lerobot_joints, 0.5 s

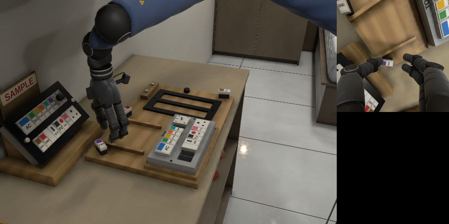R joints 121 -2 -129 65 -67 45 17, 916 86 105, -2 0 -100, -75 66 1, 50, tips 0 -37 177, 15 35 178, -15 36 178. Torso joints 466. Base. Camera 587 877 697, 16 -83 -54, -98 -18 -1
{"j1.pos": 120.7, "j2.pos": -2.4, "j3.pos": -128.8, "j4.pos": 64.9, "j5.pos": -67.0, "j6.pos": 44.9, "j7.pos": 17.2, "grip.pos": 33, "thumb_x.pos": 0.0, "thumb_y.pos": -37.0, "thumb_z.pos": 176.6, "index_x.pos": 15.2, "index_y.pos": 35.4, "index_z.pos": 177.8, "middle_x.pos": -15.2, "middle_y.pos": 35.7, "middle_z.pos": 177.6, "t1.pos": 465.9, "forward.pos": 0.0, "left.pos": 0.0, "turn_left.pos": 0.0}

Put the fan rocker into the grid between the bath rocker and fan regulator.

{"j1.pos": 118.2, "j2.pos": -5.7, "j3.pos": -131.0, "j4.pos": 57.5, "j5.pos": -67.8, "j6.pos": 46.6, "j7.pos": 16.7, "grip.pos": 33, "thumb_x.pos": 0.0, "thumb_y.pos": -37.0, "thumb_z.pos": 176.7, "index_x.pos": 15.2, "index_y.pos": 35.2, "index_z.pos": 177.8, "middle_x.pos": -15.2, "middle_y.pos": 35.9, "middle_z.pos": 177.6, "t1.pos": 466.0, "forward.pos": 0.0, "left.pos": 0.0, "turn_left.pos": 0.0}
